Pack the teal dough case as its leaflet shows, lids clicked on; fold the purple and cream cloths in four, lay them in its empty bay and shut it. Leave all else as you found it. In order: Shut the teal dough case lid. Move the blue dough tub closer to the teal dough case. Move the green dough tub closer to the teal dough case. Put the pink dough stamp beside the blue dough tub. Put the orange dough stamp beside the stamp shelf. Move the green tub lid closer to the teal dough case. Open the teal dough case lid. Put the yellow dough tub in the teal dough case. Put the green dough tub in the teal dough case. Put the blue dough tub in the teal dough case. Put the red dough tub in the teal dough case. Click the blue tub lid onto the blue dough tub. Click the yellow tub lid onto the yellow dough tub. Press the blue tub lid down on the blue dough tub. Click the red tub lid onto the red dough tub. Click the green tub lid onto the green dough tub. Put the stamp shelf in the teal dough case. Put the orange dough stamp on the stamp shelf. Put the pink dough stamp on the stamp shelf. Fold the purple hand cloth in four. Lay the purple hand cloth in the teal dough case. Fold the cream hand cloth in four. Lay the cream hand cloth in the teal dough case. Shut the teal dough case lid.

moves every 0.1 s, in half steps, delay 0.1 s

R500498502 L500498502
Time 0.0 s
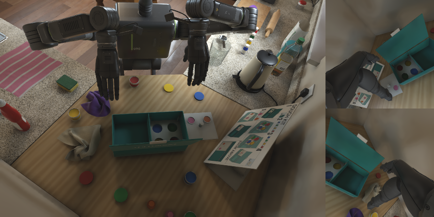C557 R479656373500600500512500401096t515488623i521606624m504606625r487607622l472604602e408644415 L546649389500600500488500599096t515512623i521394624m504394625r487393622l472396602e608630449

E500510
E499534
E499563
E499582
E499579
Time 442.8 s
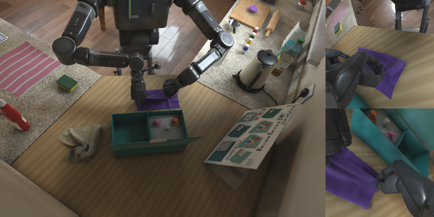C557 R503733410496598519523520405000t515541625i522551626m507547625r490543556l478542551e420674428 L545733421518598490587479456000t516456622i523443625m507444625r490457556l478458551e605681471

R500520482504504500500 L504512486499508494500
R500516486504502500500 L503510492498506496500e489496489
R499512490 L503506494498506496500e493494491
hold
hold
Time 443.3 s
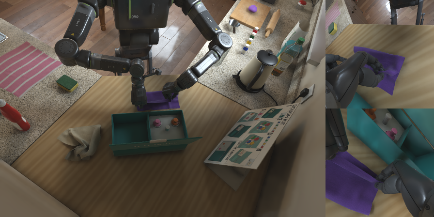C557 R504737406496597522521523405000t515541625i522551626m507547625r490543556l478542551e422676428 L546736418521597487584476451000t516456622i523443625m507444625r490457556l478458551e602681469

hold
L504500502
R498500500 L504500500502500500500
R498502498 L504502497502502500500
R498504498500502502500 L505502495502502502500
R498504498 L505504495
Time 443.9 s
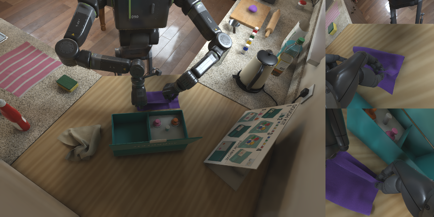C557 R504737406496597522521522405000t515541625i522551626m507547625r490543556l478542551e422676428 L546737418520597488583476450000t516456622i523443625m507444625r490457556l478458551e601681468

R498504500 L507504495502502502500
R498504498 L507506493
R498506498e502496498 L507506493502504500500
R498506498 L507504493
L505502495502504500500
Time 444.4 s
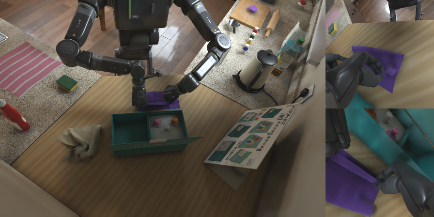C557 R505739405495597522521522405000t515541625i522551626m507547625r490543556l478542551e423676428 L547739416518598489583478448000t516456622i523443625m507444625r490457556l478458551e600681468

R498502500 L505502495
hold
L504500500500500500500
R496500500
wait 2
R496498500t503528488i498486494m498490494r500500501l500500501 L506496499t502481492i498511496m499511495
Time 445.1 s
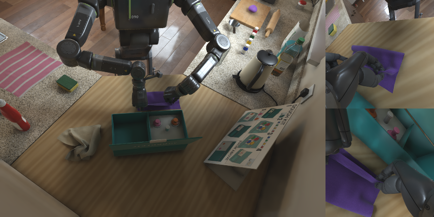C557 R505739405495597522521522405000t515541625i522551626m507547625r490543556l478542551e424676428 L547739414517598489582479447000t516456622i523443625m507444625r490457556l478458551e599682467

R496496500t502518493i499491496m499495496r500499502l501498502 L508496497t501492497i499506498m499506497r500500503l501502502
Rt500500498i500506500m499507499r500498505l500499504 L510494497t500510501i500495500m500494500r501504506l500501504
R496494500t498500499i498501499m499504500r500498508l500498505 L510494497t500509502i501498500m500497500r501504507l500502505
Rt498494500i499505499m499509501l500499504 L510494497t499516502i501493500m500491500r500501506
R498494500t498495500r500499505l500500502 L508494497t499508501i500497500m500496500l500500502
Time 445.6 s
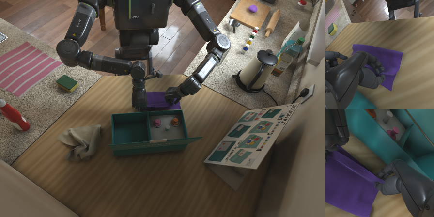C557 R505739404495597522520522405000t516541624i524554625m506553625r490541563l478540556e424676428 L549739413518598489582479447009t515464624i524440625m506440625r491461563l478461556e599681467

Rt499490500i500509500m500509500r500500502l501500502 L508494497t500509500i500493500m500492500r500500502l501500502
R500494500t500497500i500503500m500502500r500500501 L509492495t500502500i500498500m500498500
Rt500494500i500506500m500505500l500500502 L507494495t500506500i500493500m500494500r500500501l500500502
R500494502t500491500i500509500m500509500l500500502 L506494497t500510500i500489500m500490500l500500502
Rt500485500i500515500m500515500 Lt500510500
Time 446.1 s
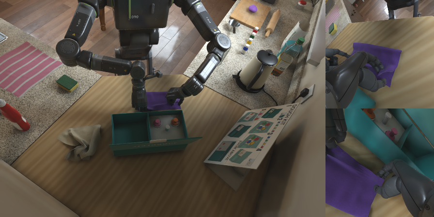C557 R505738404495597522520523405016t515531624i524563625m506563625r490541566l478539559e423676427 L551738412518598489582479447029t515475624i524431625m506431625r490460566l478461559e599681467

Rt500487500i500513500m500513500
R500498502
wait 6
R498498502 L498498502
L496496502
hold
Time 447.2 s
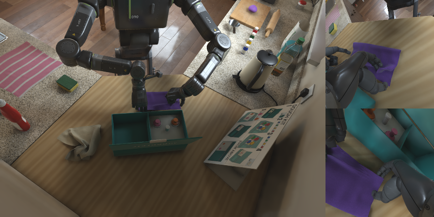C557 R505738404495597522520523405046t515517624i524577625m506578625r490541566l478539560e423676427 L551738412518598489582479447046t515484624i524423625m506423625r490460566l479461560e600680467

R498498502
hold
hold
R498492500498500500500 L498492504500500502500
R498486498494498499500 L496486503
R497476496490496497500 L495476505502498502500
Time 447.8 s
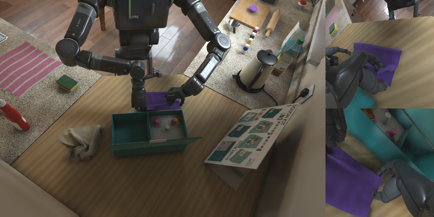C557 R504737404495598521520522405046t515517624i524577625m506578625r490541566l478539560e423675428 L551737412517598489582480447046t515484624i524423625m506423625r490460566l479461560e599680466

R496472498486492496500 L497468506502496504500
R496470500487486494500 L499462506503494506500
R500472504487480494500t500499500i500501500 L503460506503492506500
R505472507491474495500 L511458507503488506500
R509474511492470497500m500501500 L521460509503484506500
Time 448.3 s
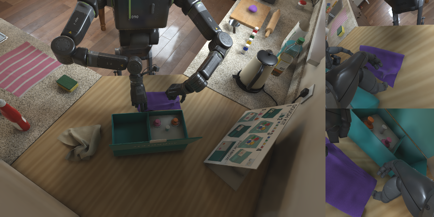C557 R504732403497599511531512406047t515516624i524578625m506578625r490541566l478539560e419673428 L551730413514599492585484450046t515484624i524423625m506423625r490460566l479461560e601679467

R514476516492466497500t500499500 L531460508503480508500e530482520
R516480518492466497500t500498500i500501500m500501500 L535464508503480508500
R518484520494466497500m500501500 L539466509503482508500
R518488518494466497500 L537472509503482506500
R518492518497464496500e496488500 L537476509503482506500
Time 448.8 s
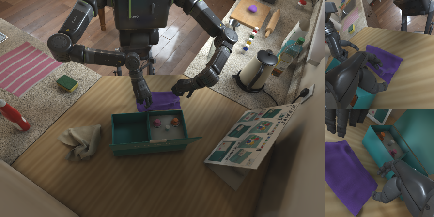C557 R508727406497600505555506417050t515514624i524579625m506579625r490541566l478539560e416671428 L558721415508600496593491463046t515484624i524423625m506423625r490460566l479461560e608675472

R518496516497464496500 L533482508503484504500
R518498516498464498500 L533484508502484504500
R518500516498466498500 L535486510502486504500
R520498517498466498500 L537486511500484504500
R520498517498464498500 L537486511500484504500
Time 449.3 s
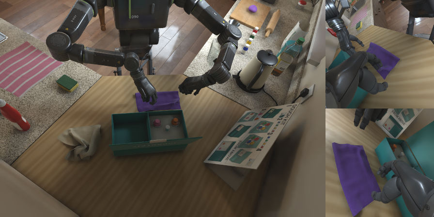C557 R512727410498600502577503436050t515514624i524579625m506579625r490541566l478539560e415669428 L567718416504600499597495476046t515484624i524423625m506423625r490460566l479461560e614674478

R522498517500464498500 L535486508500484504500
R522498515500464498500 L531488508502486504500
R522500515500464498500 L529490508502486502500
R520500515498464498500 L525492507502486502500
R520500515498464498500 L519494506500486502500
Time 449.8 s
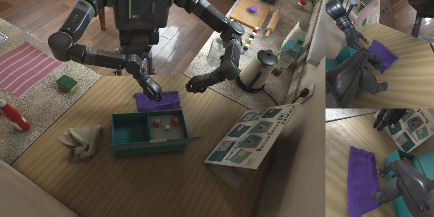C557 R518727413499600501592501462050t515514624i524579625m506579625r490541566l478539560e418668427 L575715418502600500599498488046t515484624i524423625m506423625r490460566l479461560e618673484

R519500512498464498500 L514494504500488504500
R519502510500466498500e517494494 L508496503500492502500
R519504510500466498500e519496494 L506496503
R519506510500464498500
R519508510500464498500 L502498502
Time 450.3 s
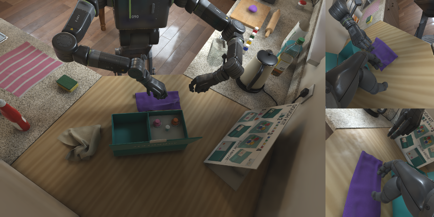C557 R523728415500600500599500489050t515514624i524579625m506579625r490541566l478539560e422667426 L578715419500600500600500495046t515484624i524423625m506423625r490460566l479461560e620673488

R517510508500466498500
R513510508500472498500 L502498502
R509508505500478498500
R505504505500484498500
R502502502
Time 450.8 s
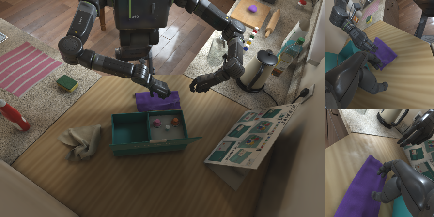C557 R527730417501600501599498513050t515514624i524579625m506579625r490541566l478539560e427670425 L578715419500600500600500495046t515484624i524423625m506423625r490460566l479461560e620673488

R500500502498496500500
hold
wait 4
R496498502 L496496502
hold
hold
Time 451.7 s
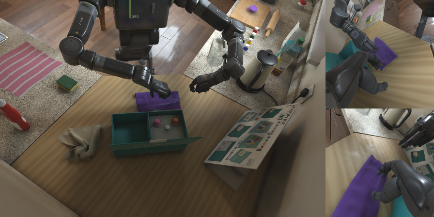C557 R527731417501600500599499516050t515514624i524579625m506579625r490541566l478539560e428671425 L578715419500600500600500495046t515484624i524423625m506423625r490460566l479461560e620673488

L496498502
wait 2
R501530506
R503556510500502500500
R503554510e509528505
R499524506e506508501
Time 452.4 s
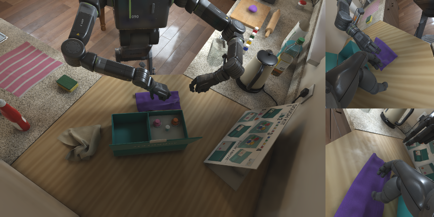C557 R528737418501600500599499515050t515514624i524579625m506579625r490541566l478539560e429674426 L578715419500600500600500495046t515484624i524423625m506423625r490460566l479461560e620673488

R498502502
hold
hold
R498502502
R498504500
R498508502
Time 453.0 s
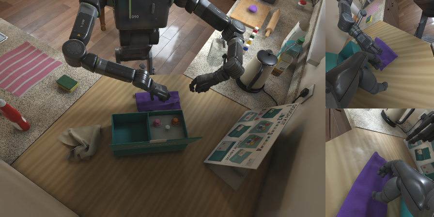C557 R528739418501600500599499515050t515514624i524579625m506579625r490541566l478539560e429675426 L578715419500600500600500495046t515484624i524423625m506423625r490460566l479461560e620673488

R498506502
R498508502
R498506502
R498504502
hold
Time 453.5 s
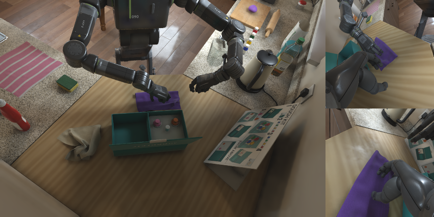C557 R528741418501600500599499515050t515514624i524579625m506579625r490541566l478539560e430676426 L578715419500600500600500495046t515484624i524423625m506423625r490460566l479461560e620673488

hold
R498502502
hold
R498504502t501501501
R498506502
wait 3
R496506503502500498500t500505499i500498500m500498499
Rt501515498i499493500m500493499r500500498l500500498
Rt502526494i499488498m500488497r500500497l501500497
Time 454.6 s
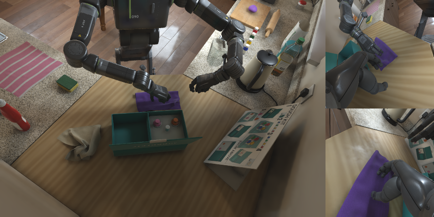C557 R528742418501600500599499515048t515515625i524578625m506578625r490541566l478539560e430676426 L578715419500600500600500495046t515484624i524423625m506423625r490460566l479461560e620673488

Rt503529493i499486498m500486497
Rt502521494i499488498m500488497r500500497l501501497
Rt500507498m500493499r500500497
R496502502498500498500t499497502i500497500m500498501l500500498
Rt499494504i501500501r500500498l500500498
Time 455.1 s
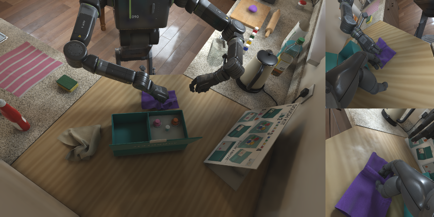C557 R528742418502600501599498515003t517544618i522562623m506561622r490540561l479540555e430677427 L578715419500600500600500495046t515484624i524423625m506423625r490460566l479461560e620673488

Rt499492504i501502502m500502502r499500500l501500500
Rt499489504i501504502m500504502r500500502l500500502
Rt499488503i501506502m500505502
Rt499488503r500500502
R496504502t499488502i501505501m500503501r500500502l500500502
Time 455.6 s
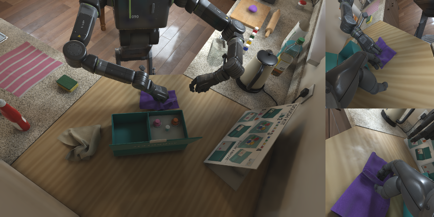C557 R528742418503600500599497515016t516534623i523564625m506565625r490540562l479540556e429677427 L578715419500600500600500495046t515484624i524423625m506423625r490460566l479461560e620673488

Rt499489502i501504501r500500502
Rt499489502r500500502l500500502
Rt499490501r500500502
Rt499490501r500500502
Ri500501500l500499501
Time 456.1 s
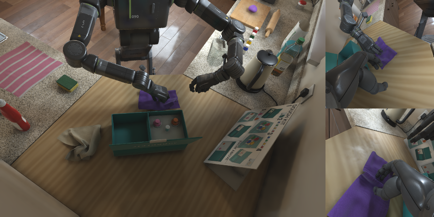C557 R528742418503600500599497515026t515527624i524568626m506567625r490540565l478540559e429677427 L578715419500600500600500495046t515484624i524423625m506423625r490460566l479461560e620673488

hold
Rt500497501i499498500m500499500
Rt501509499i499493499m500495499r500500498l501500499
R494506501502500498500t502519495i499489497m500491497r500500497l501500497
Rt503528491i498485496m499487495
Rt503523492i498488496m499489496r500500497l501500497
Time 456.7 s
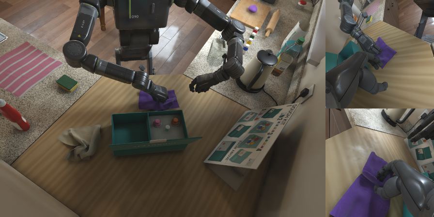C557 R528742418503600501599497515008t516537621i523560624m506561623r490540564l479539558e429677427 L578715419500600500600500495046t515484624i524423625m506423625r490460566l479461560e620673488

R498500502t502513495r500500497
Rt502513494i499491497m500493497r500500497l501501498
Rt502514494i499490497m500492497r500500497l500500498
R498498502498500498500t502514494m500491497l500500498
Rt502515494i499489497m500490497r500501497l500500498
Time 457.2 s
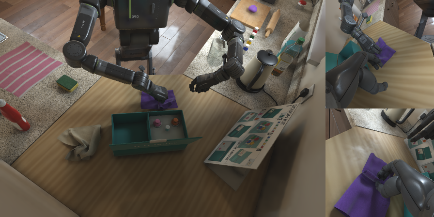C557 R528742418503600501599497515000t516542620i522557624m506557623r491540560l479539554e429677427 L578715419500600500600500495046t515484624i524423625m506423625r490460566l479461560e620673488

Rt502517493i499489496m500490496l500501498
Ri499488496
R496500502t502518492m499489495r499501499l500501499
Rr499501499l500501499
Rt501519492i497488495
Rr500501499l500501499
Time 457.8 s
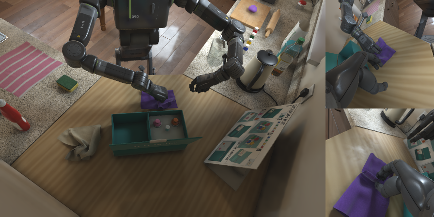C557 R528742418504600501599496515000t517542621i524556625m506555624r490541557l479541551e428677427 L578715419500600500600500495046t515484624i524423625m506423625r490460566l479461560e620673488

Ri497487495
Rm500490495r500501499
R498500500
Rt501519491
R498496500
R498492500
R498486500
R498478500t501520491
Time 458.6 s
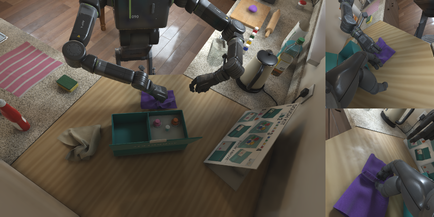C557 R528741418504600501599496515000t517542622i524556625m506555624r490543556l478542551e428677427 L578715419500600500600500495046t515484624i524423625m506423625r490460566l479461560e620673488

R498472502500500502500m500490495
R498468502i497486495
R498468502
R498468502m499489495
R498468502500500502500
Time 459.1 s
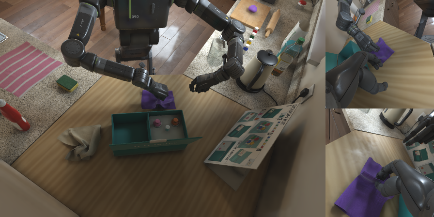C557 R528736418503600501599497515000t517542622i523556625m507554624r490543556l478542551e428674426 L578715419500600500600500495046t515484624i524423625m506423625r490460566l479461560e620673488

R498468502t501521491i498486494
R500468502e503476494
R498468502m498489494
R498468502t501522490i496485494m498488494
R498468500500500502500
